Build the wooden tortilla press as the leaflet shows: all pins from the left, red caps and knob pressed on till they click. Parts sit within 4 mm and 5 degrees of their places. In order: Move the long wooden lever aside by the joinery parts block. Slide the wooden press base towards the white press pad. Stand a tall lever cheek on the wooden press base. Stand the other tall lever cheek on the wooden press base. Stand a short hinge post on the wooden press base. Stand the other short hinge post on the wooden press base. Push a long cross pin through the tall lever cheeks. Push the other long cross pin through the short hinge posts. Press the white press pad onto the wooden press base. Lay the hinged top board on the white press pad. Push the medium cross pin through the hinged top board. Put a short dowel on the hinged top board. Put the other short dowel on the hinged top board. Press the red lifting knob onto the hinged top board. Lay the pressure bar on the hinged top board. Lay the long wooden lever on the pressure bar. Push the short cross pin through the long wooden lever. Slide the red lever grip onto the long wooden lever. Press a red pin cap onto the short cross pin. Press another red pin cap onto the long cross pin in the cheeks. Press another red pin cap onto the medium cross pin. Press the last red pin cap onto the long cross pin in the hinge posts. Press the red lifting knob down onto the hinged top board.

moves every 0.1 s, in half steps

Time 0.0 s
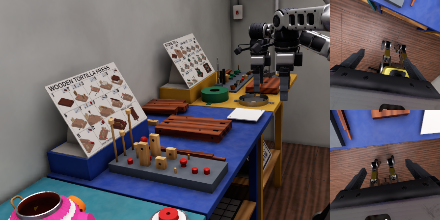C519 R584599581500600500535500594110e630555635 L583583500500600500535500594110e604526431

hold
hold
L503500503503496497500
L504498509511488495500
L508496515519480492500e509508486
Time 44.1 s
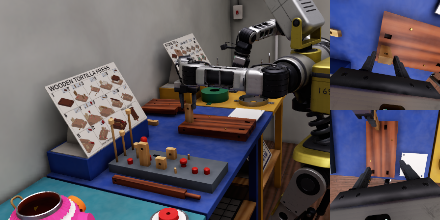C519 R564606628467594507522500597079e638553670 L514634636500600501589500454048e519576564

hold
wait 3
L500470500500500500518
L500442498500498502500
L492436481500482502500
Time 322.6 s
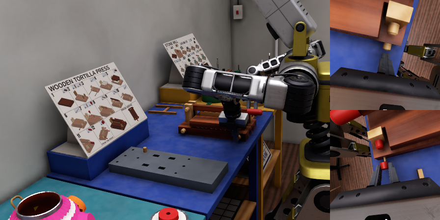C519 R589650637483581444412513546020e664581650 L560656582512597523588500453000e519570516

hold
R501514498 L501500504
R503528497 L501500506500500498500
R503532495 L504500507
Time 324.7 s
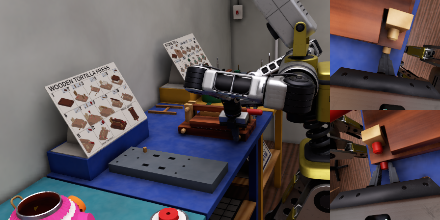C519 R587657633483582446412513547020e660581652 L561656584511597521589499454000e520570519

R494500483
hold
hold
R495500489 L509494512
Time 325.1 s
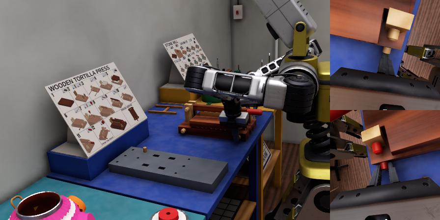C519 R587657632483582446412513547020e660581652 L561656584511597520589499454000e520570519

R498500492 L506494509
R499500496 L503496503
R501500498 L500498500
hold
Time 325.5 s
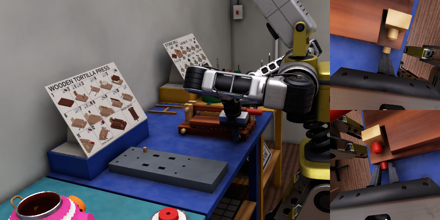C519 R587657633483582445412513546020e660581652 L561656584512597522588499453000e520570518

hold
hold
R502500500498500500510
R502500500498500500505
hold
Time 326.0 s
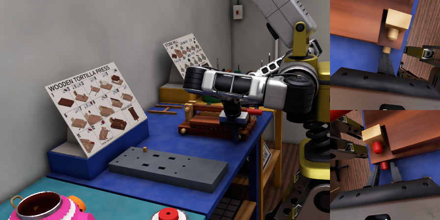C519 R587657632483581444412513546025e661581652 L561656584512597522588499453000e520571518

hold
hold
L500500498
hold
hold
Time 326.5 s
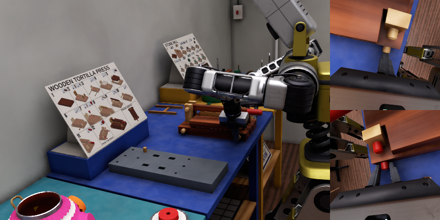C519 R587657633483581444412513546025e661581652 L561656584512597523588499453000e519571517

hold
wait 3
R504476516 L496486491
R507450529502498500500 L490470482502498501500
R501436522508498498500 L488446482
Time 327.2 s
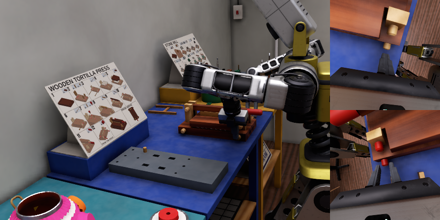C519 R588650636483582445412512546025e663581651 L560651582512596524589501454000e518568515

R489430505514496497500e511506493 L489428486502498500500e494454466
R473426482521494495500 L482412486502494500500e493446454
R461424466528492496500 L477404481503492497500e495446446
R455424457532492495500 L474400475505492497500
